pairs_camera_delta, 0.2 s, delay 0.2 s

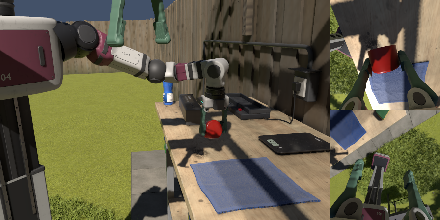R -40 -120 465, 3 97 26, -62 22 -75, 100. L 168 67 969, 1 94 33, 97 -9 23, 63. Camera 412, -3 -97 -26

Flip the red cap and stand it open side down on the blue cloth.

R: position x=+0 y=+0 z=-1 | L: position x=+15 y=+1 z=-54 rotation rx=-16.6 ry=-2.0 rz=-5.4 grip=-1
